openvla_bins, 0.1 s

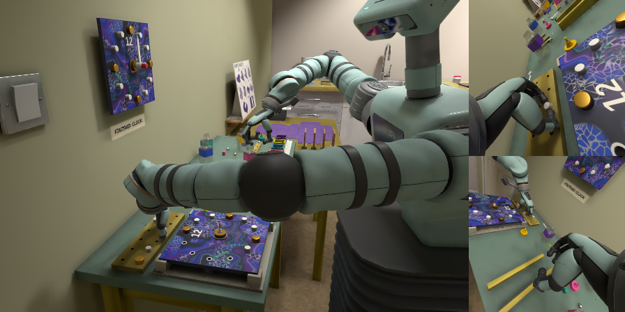R 72 -31 954, 6 99 9, -98 8 -18, 16, tips 13 19 90, 14 60 91, 5 36 62. L -170 185 759, 1 94 34, 20 33 -92, 10, tips 14 -23 90, 14 -56 92, 5 -37 62. Base. Camera 430, -1 -94 -34

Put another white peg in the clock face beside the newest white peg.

128 128 128 128 128 128 51 128 128 128 128 128 128 128 128 128 128 128 128 128 128 128 29 129 126 128 128 130 128 128 128 128 128 128 128
